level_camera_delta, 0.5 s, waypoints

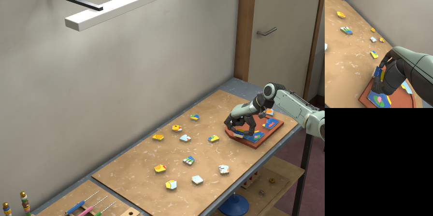R 303 1167 1596, 0 100 0, -87 0 50, 19, tips 22 29 129, 23 81 131, 8 54 76, -13 52 67. Base. Camera 1227, -1 54 84, 100 2 0

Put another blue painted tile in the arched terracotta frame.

R547500526500438500485t500505498i501494498m500500500r500500500
